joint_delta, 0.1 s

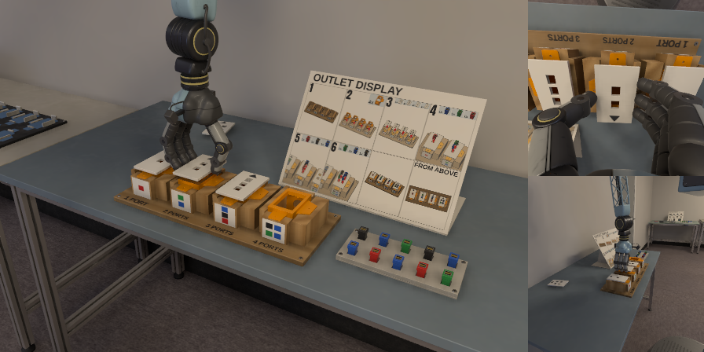R joints 1 67 0 121 2 -8 -106, 514 -14 105, 0 -1 -100, -22 98 -1, 65, tips 0 -45 176, 30 43 178, 0 43 178, -30 43 178. Torso joints 852. Camera -120 -792 577, 66 60 -46, 68 -74 1

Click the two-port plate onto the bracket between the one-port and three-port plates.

R500510500494499495501485t500514498i500492499m500492499r500492499
